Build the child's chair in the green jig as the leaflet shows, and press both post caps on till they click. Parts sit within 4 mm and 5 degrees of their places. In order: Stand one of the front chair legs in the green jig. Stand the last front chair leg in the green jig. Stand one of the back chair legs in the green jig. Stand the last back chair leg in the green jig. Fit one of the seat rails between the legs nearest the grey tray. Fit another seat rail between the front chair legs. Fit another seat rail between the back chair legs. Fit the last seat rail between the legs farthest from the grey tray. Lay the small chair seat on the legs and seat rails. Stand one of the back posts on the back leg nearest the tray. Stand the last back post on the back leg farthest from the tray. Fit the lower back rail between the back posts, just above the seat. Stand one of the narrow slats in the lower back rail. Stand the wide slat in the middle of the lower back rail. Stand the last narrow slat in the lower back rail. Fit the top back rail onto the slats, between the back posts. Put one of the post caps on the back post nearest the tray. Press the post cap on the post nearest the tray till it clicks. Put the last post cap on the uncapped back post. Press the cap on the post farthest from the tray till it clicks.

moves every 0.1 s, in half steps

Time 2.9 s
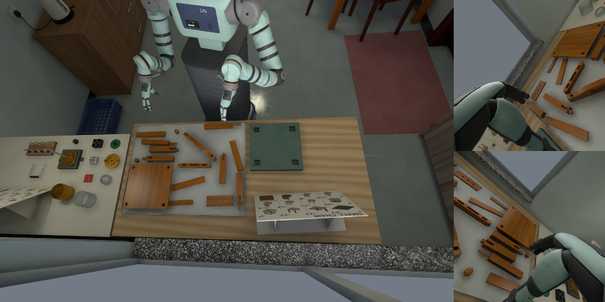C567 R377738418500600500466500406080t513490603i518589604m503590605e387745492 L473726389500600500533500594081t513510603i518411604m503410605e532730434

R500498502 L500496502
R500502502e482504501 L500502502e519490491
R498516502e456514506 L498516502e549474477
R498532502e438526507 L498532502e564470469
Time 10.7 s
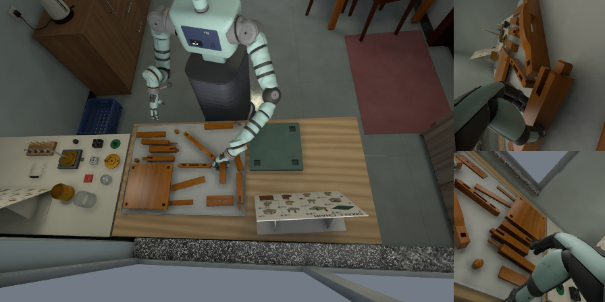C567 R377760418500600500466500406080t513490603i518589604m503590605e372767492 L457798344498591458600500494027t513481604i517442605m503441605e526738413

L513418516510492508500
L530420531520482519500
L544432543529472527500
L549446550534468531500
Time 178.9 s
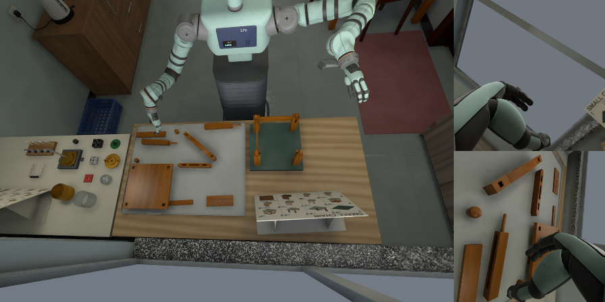C567 R365770400444582496546527416053t513506605i518572606m503573605e389762482 L591683364525574437491566574051t512493604i518429605m503429605e619674472

R488502503498506496500
R473510505497512488500
R457516509496518481500
R442520514495524477500
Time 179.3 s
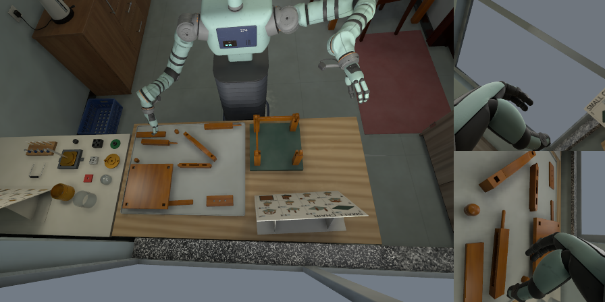C567 R360773401450587499541522412053t513506605i518572606m503573605e388761482 L591683364525574437491566574051t512493604i518429605m503429605e619674472

R428526516491530471500
R420530517490536467500e493494495
R417530519492536465500e489490487
R417532519492536465500
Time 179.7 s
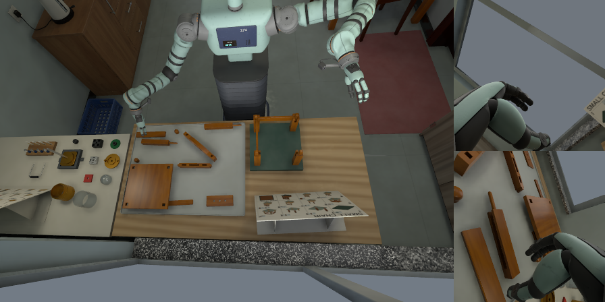C567 R344780405474597503521509403053t513506605i518572606m503573605e386759481 L591683365525574437491566574051t512493604i518429605m503429605e619674472

R420530517491536469500
R428530516491532473500
R446534512492524479500
R465536510495516487500
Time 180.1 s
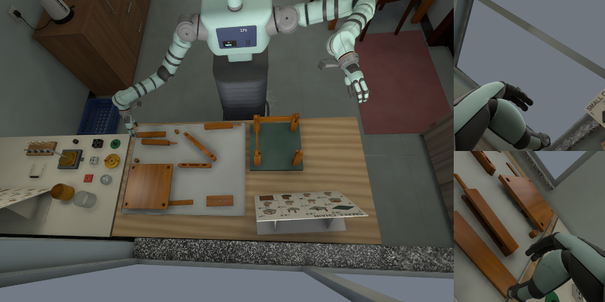C567 R329789407497600500499500400053t513506605i518572606m503573605e381755478 L591683365525574437491566574051t512493604i518429605m503429605e619674472

R483530506499508494500
R496522502
R500510502
hold
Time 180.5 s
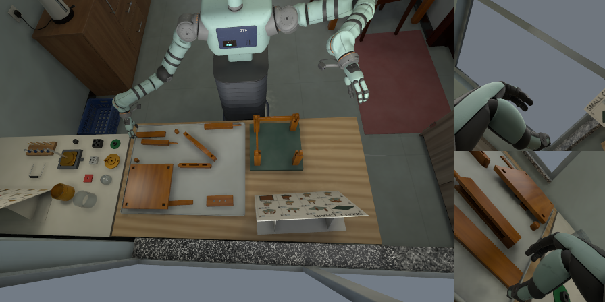C567 R327794408500600500495500400053t513506605i518572606m503573605e381754477 L591683364525574437491566574051t512493604i518429605m503429605e619674472

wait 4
R502496500
hold
R502498500
hold
hold
E498498
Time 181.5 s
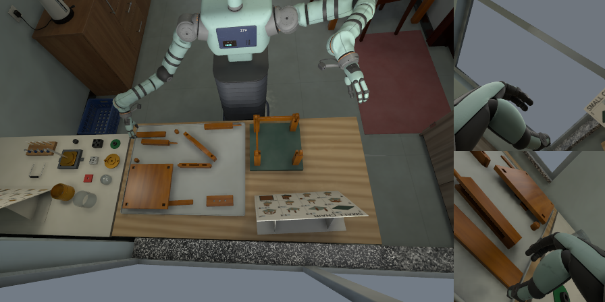C567 R327794408500600500495500400053t513506605i518572606m503573605e381755477 L591683365525574437491566574051t512493604i518429605m503429605e619674472

E482486
E455466
E432448
E427443
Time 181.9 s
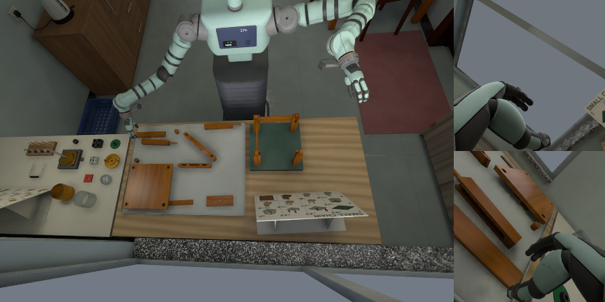C567 R327794408500600500495500400053t513506605i518572606m503573605e381755477 L591683365525574437491566574051t512493604i518429605m503429605e619674472

E445457
R500496502
hold
hold
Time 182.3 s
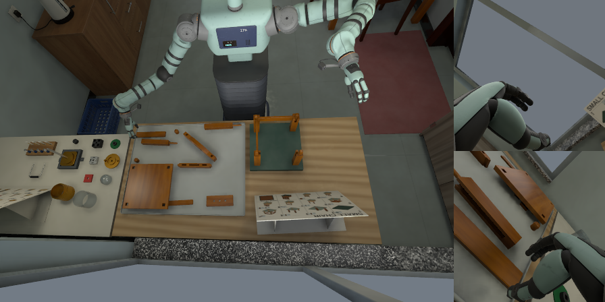C567 R327794408500600500495500400053t513506605i518572606m503573605e381755477 L591683365525574437491566574051t512493604i518429605m503429605e619674472

hold
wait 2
R500510502
R500524502
R500530502
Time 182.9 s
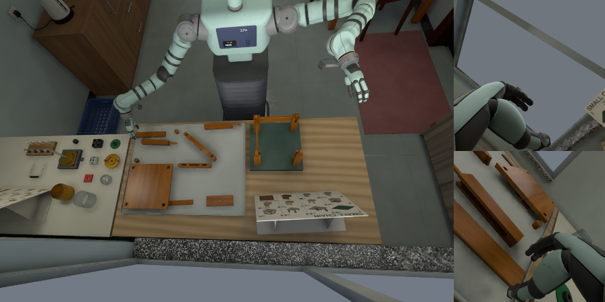C567 R327797408500600500495500400053t513506605i518572606m503573605e381755477 L591683365525574437491566574051t512493604i518429605m503429605e619674472

R500530502
R500524502
R500516502
R500506502
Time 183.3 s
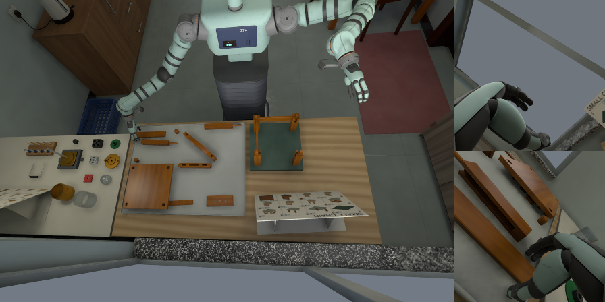C567 R327803408500600500495500400053t513506605i518572606m503573605e382755476 L591683365525574437491566574051t512493604i518429605m503429605e619674472

hold
Rt500502500i499499500m500499500
Rt500507500i499496500m500497500
Rt501513499i499492499m500495499
Rt501524496i500485498m500491498
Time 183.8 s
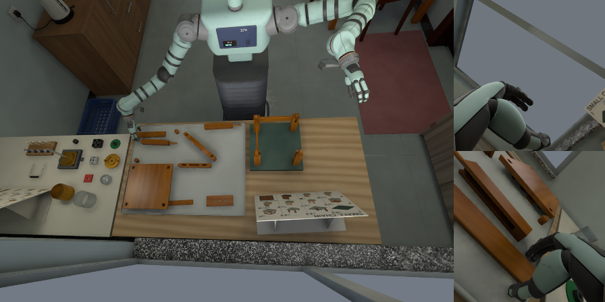C567 R327803408500600500495500400047t513510605i517569606m503570605e382755476 L591683365525574437491566574051t512493604i518429605m503429605e619674472

Rt502532492i500479496m501487498
Rt502529490i500480495m501485497
Rt503526491i500479494m500487498
Ri499478494m500487497
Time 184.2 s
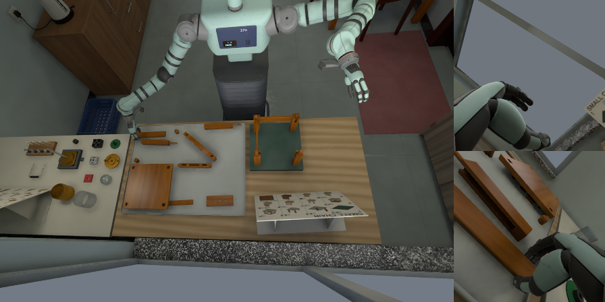C567 R327803408500600500495500400029t513520604i518562605m503563604e382755476 L591683365525574437491566574051t512493604i518429605m503429605e619674472

Rt503527490
R500496502m500488497 L499498502t500497500i500503500m500503500
R499482502i500480494 L486504503503500505500t500494500i500505500m500505500
R500462502 L472514503509500510500
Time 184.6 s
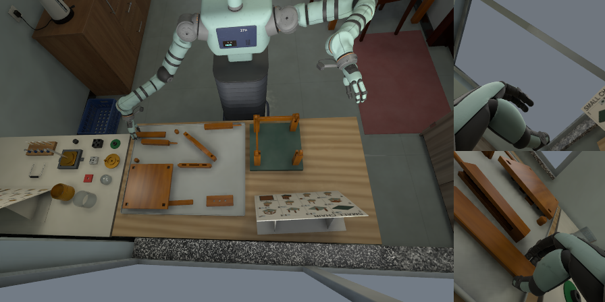C567 R327801408500600500495500400029t514519604i517561605m503561605e382755477 L589684365522576439489565576045t512489604i517432605m503432605e619675471

R512442497498498500500e505506505 L455526500512498516500t500495500i500505500m500505500
R529428491494494501500e510510506 L438536500516498523500t500499500i500501500m501500500
R557434480489486505500e521520510 L426546501521500528500t501495500i500503500m501502500
R585448470483478506500e535528510 L416550501524500531500t500499500m500502500
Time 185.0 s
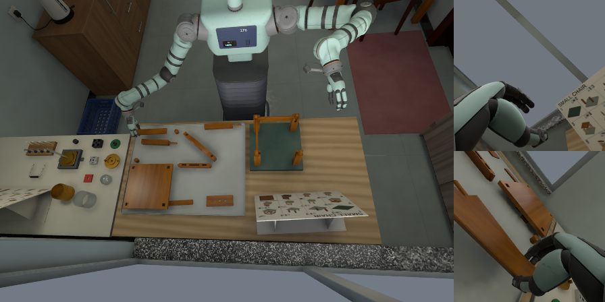C567 R336787404497600494503494400029t514519604i518561605m503562605e384758479 L574694365508586450478550584038t513485604i517435605m504435605e618682460

R599460465481474507500e541530509 L412552502524498533500t500498500m500502500
R600464464481472507500e540528505 L412552502526498531500t500494499i500506499m500503499
R602466464481472505500e541526501 L412554500526500531500t500499500i500501500m500501500
R602468464479472505500e540522497 L412554500524500533500t500501500
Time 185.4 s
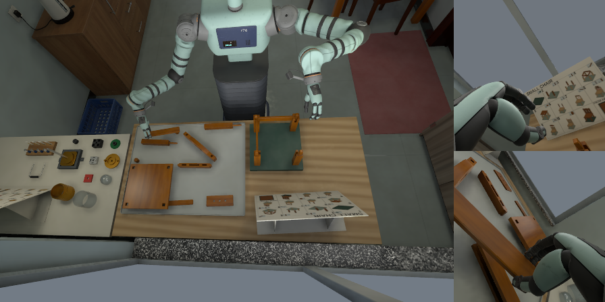C567 R358780395494597479524481405029t514519604i518561605m503562605e394764480 L553707365486594468467526591031t513482604i517439605m504437605e612689444

R602468464479472507500e542518494 L412552502524498533500
R602468464481472507500e540516488 L412554502524498533500
R602466464481472505500e538512485 L412554500524498533500
R602466464479472505500e538510485 L414556500524498533500
